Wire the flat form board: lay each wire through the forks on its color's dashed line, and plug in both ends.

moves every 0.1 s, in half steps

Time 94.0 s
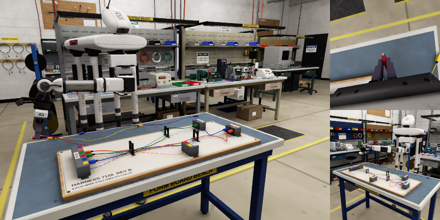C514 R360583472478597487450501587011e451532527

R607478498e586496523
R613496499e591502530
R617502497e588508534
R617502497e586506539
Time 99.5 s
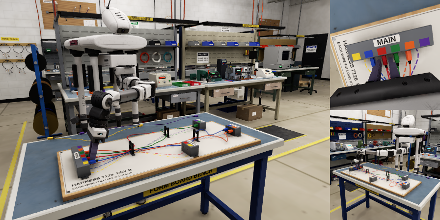C514 R428595445478597487451500587021e475541535

R500484500
R500458500
R503430506500502500500
R508410515500502498500
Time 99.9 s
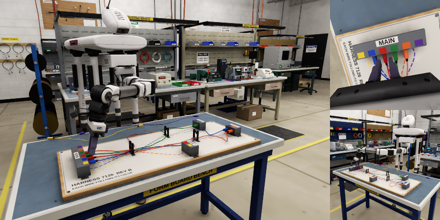C514 R428587445478597487451500587021e476537536

R522418535499506494500
R538444565500512488500e559472540
R551474587500516484500
R556490596498516482500
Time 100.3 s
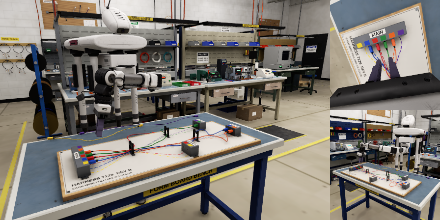C514 R435574457484598488458505591021e486530543

R557500600498518482500
R557504600501518480500
R559504601501518480500
R558504598501518480500
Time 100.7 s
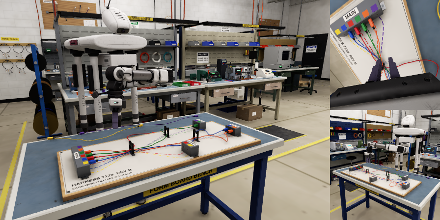C514 R447574478497599488471511595021e501526558

R558504598500518482500
R558502598500518482500
R559502601501518480500e547490585
R559502601499518480500
